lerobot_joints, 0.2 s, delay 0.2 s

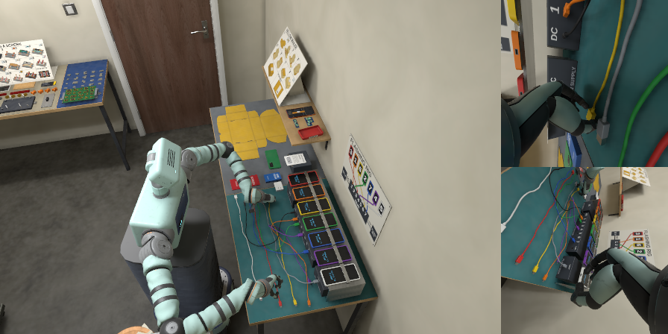R joints 53 81 -48 110 99 -44 -38, 531 -266 225, 56 -11 -82, 20 98 0, 11, tips 15 23 91, 14 56 92, 6 37 63. L joints 39 58 -65 110 44 -107 97, 445 334 12, -7 54 -84, -99 -11 1, 15, tips 13 -20 104, 13 -59 105, 5 -37 62. Torso joints 281. Base. Camera 523 -867 1635, -9 66 -75, 99 10 -3
{"right_j1.pos": 52.7, "right_j2.pos": 80.5, "right_j3.pos": -48.3, "right_j4.pos": 110.1, "right_j5.pos": 99.1, "right_j6.pos": -44.1, "right_j7.pos": -38.1, "right_grip.pos": 13, "right_thumb_x.pos": 14.6, "right_thumb_y.pos": 23.0, "right_thumb_z.pos": 90.9, "right_index_x.pos": 14.5, "right_index_y.pos": 55.7, "right_index_z.pos": 91.6, "right_middle_x.pos": 5.5, "right_middle_y.pos": 36.8, "right_middle_z.pos": 62.6, "left_j1.pos": 39.1, "left_j2.pos": 57.9, "left_j3.pos": -64.7, "left_j4.pos": 109.7, "left_j5.pos": 44.0, "left_j6.pos": -106.8, "left_j7.pos": 96.7, "left_grip.pos": 18, "left_thumb_x.pos": 12.5, "left_thumb_y.pos": -20.5, "left_thumb_z.pos": 104.1, "left_index_x.pos": 12.9, "left_index_y.pos": -58.8, "left_index_z.pos": 105.3, "left_middle_x.pos": 5.1, "left_middle_y.pos": -36.5, "left_middle_z.pos": 62.4, "t1.pos": 281.4, "forward.pos": 0.0, "left.pos": 0.0, "turn_left.pos": 0.0}

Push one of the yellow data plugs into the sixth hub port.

{"right_j1.pos": 52.7, "right_j2.pos": 80.5, "right_j3.pos": -48.4, "right_j4.pos": 110.0, "right_j5.pos": 99.1, "right_j6.pos": -44.1, "right_j7.pos": -38.1, "right_grip.pos": 13, "right_thumb_x.pos": 14.5, "right_thumb_y.pos": 23.1, "right_thumb_z.pos": 90.9, "right_index_x.pos": 14.2, "right_index_y.pos": 54.9, "right_index_z.pos": 91.4, "right_middle_x.pos": 5.5, "right_middle_y.pos": 36.9, "right_middle_z.pos": 62.7, "left_j1.pos": 38.5, "left_j2.pos": 57.6, "left_j3.pos": -64.9, "left_j4.pos": 109.8, "left_j5.pos": 42.1, "left_j6.pos": -106.9, "left_j7.pos": 97.7, "left_grip.pos": 8, "left_thumb_x.pos": 12.7, "left_thumb_y.pos": -26.2, "left_thumb_z.pos": 104.2, "left_index_x.pos": 13.2, "left_index_y.pos": -52.3, "left_index_z.pos": 105.5, "left_middle_x.pos": 5.0, "left_middle_y.pos": -36.6, "left_middle_z.pos": 62.8, "t1.pos": 281.3, "forward.pos": 0.0, "left.pos": 0.0, "turn_left.pos": 0.0}
